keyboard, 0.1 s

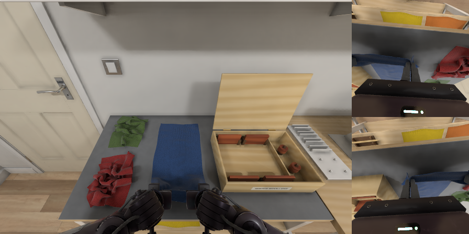R 89 582 213, 0 88 48, -100 0 0, 2. L -69 582 213, 1 88 48, -100 0 1, 2. Base. Head 0 42. Camera 1463, 0 67 74, 100 0 0

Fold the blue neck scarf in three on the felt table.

R> r8 w9 i1 x1 L> a1 r7 w9 x2
